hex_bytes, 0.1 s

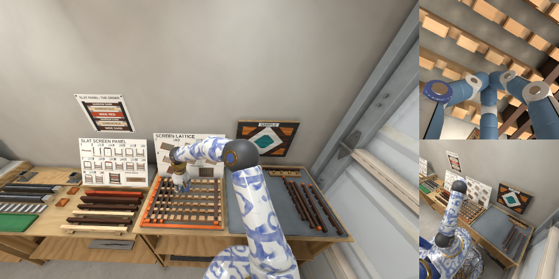R -146 672 448, -3 100 -2, -100 -3 4, 0, tips 0 -8 147, 7 3 147, -6 3 147. Base. Camera 748, 0 60 80, 100 0 0

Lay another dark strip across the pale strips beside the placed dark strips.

81D68E7FB8077F580EFFF800800800800800800800800800800800800
